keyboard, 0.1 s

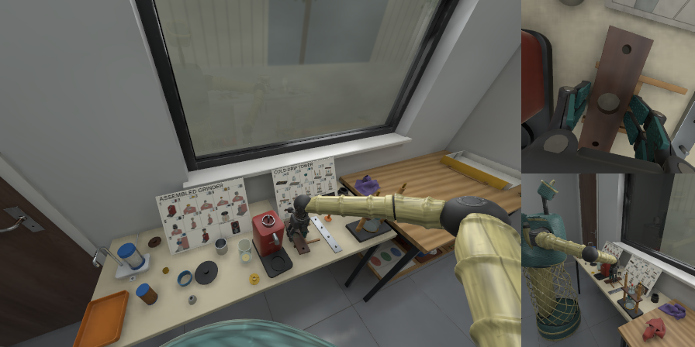R 189 808 539, -1 100 0, 96 1 28, 67. Base. Camera 836, 0 60 80, 100 0 0

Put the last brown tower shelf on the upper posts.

> x20
